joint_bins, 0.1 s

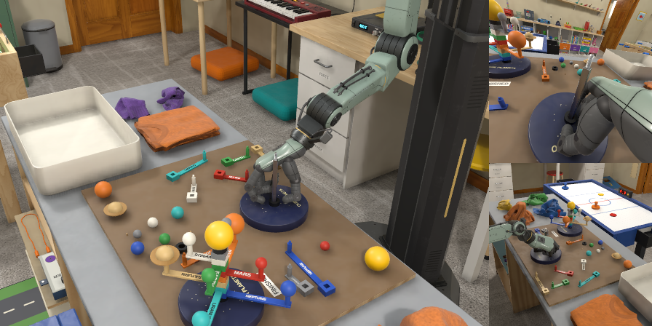R joints -38 -9 94 -18 -44 62, 467 287 793, 8 40 -91, 99 -13 3, 25, tips 23 25 129, 22 85 131, 8 52 85, -14 49 75. Torso joints 751. Base. Camera 691 1274 1543, -13 -84 -53, -99 16 0

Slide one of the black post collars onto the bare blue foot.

128 128 128 128 128 128 56 128 128 128 128 128 128 128 128 129 128 128 128 128 128 128 128
